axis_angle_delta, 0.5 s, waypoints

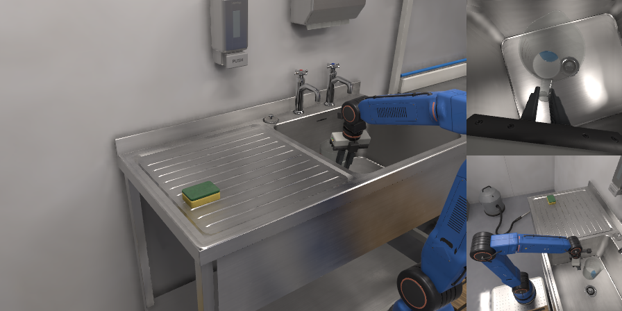R 213 -524 785, -10 -24 -97, -91 41 -1, 22. Camera 1291 434 1550, -47 -76 -45, -85 53 -1

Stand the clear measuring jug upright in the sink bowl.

position: 0.0 0.0 -6.8; rotation: -0.93 0.37 0.03 0.2; gripper: 0.0
